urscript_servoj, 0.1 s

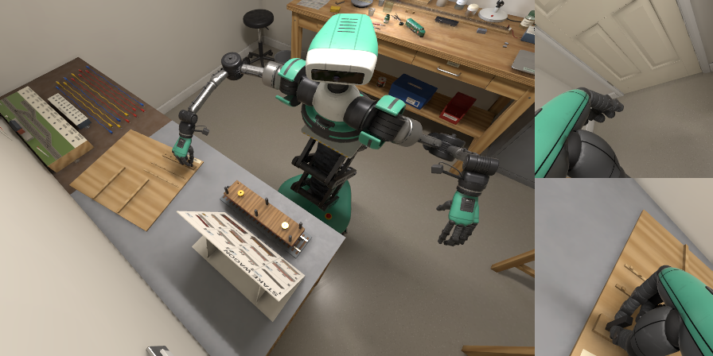R joints 110 80 -111 92 92 -43 -1, 553 -436 888, 0 0 -100, 98 20 0, 0, tips 15 37 124, 16 56 125, 7 44 71, -9 40 63, -21 39 57. L joints 136 138 -86 131 78 -94 12, 240 539 1029, 0 0 -100, -90 -43 1, 96, tips 15 12 123, 21 -106 124, 4 -106 125, -13 -107 122, -28 -104 102. Torso joints 219. Base. Camera 825 348 1826, -39 -39 -84, -65 76 -5
servoj([1.9198, 1.4038, -1.9352, 1.6024, 1.6104, -0.7506, -0.0198]) # right
rq_move(255) # right
set_thumb([0.015, 0.037, 0.124]) # right
set_index([0.016, 0.056, 0.125]) # right
set_middle([0.007, 0.044, 0.071]) # right
set_ring([-0.009, 0.040, 0.063]) # right
set_little([-0.021, 0.039, 0.057]) # right
servoj([2.3664, 2.4153, -1.4990, 2.2858, 1.3538, -1.6359, 0.2159]) # left
rq_move(0) # left
set_thumb([0.015, 0.012, 0.123]) # left
set_index([0.021, -0.106, 0.124]) # left
set_middle([0.004, -0.106, 0.125]) # left
set_ring([-0.013, -0.107, 0.122]) # left
set_little([-0.028, -0.104, 0.102]) # left
set_torso([0.219])
set_base([0.000, 0.000, 0.0000])

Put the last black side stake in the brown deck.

servoj([1.9405, 1.4122, -1.9127, 1.6175, 1.6044, -0.7926, -0.0089]) # right
set_thumb([0.016, 0.046, 0.120]) # right
set_index([0.018, 0.045, 0.122]) # right
set_middle([0.007, 0.044, 0.069]) # right
set_ring([-0.009, 0.040, 0.061]) # right
set_little([-0.020, 0.040, 0.054]) # right
set_base([0.000, 0.000, -0.0003])
